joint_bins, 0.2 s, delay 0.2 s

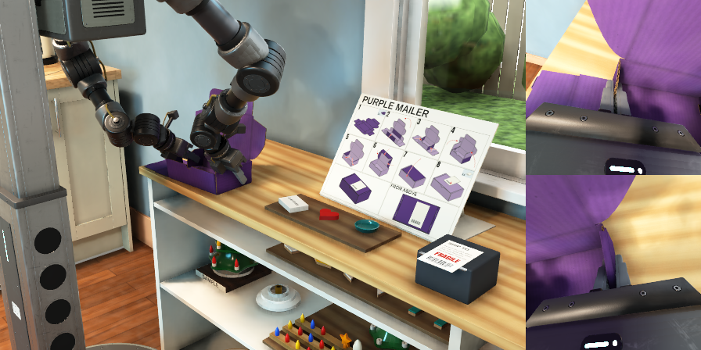R joints 48 12 -115 79 -9 -61 119, 471 -61 23, 59 5 -81, 8 -100 0, 9. L joints 27 20 -105 78 57 -54 59, 463 149 36, 79 5 -61, 6 -100 0, 2. Torso joints 926. Base. Camera -578 -1349 634, 62 71 -34, 75 -66 -1

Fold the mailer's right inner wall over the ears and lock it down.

127 128 128 126 128 130 127 56 128 128 128 128 128 128 128 0 128 128 128 128
